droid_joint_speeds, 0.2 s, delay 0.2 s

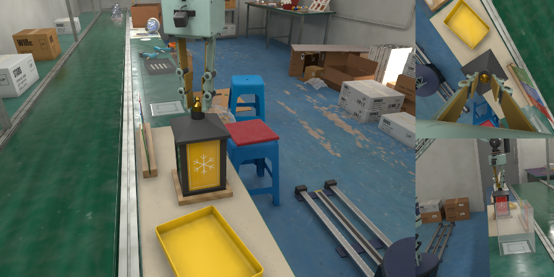R joints 16 48 75 0 57 115, 930 -251 275, 0 0 -100, 76 -65 0, 39. Torso joints 160. Base. Camera 1064 428 551, -20 -85 -49, -97 24 -2

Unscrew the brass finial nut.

[0.00, 0.00, 0.00, 0.00, 0.00, 0.00, 1.00, 0.000, 0.000, 0.000, 0.00]
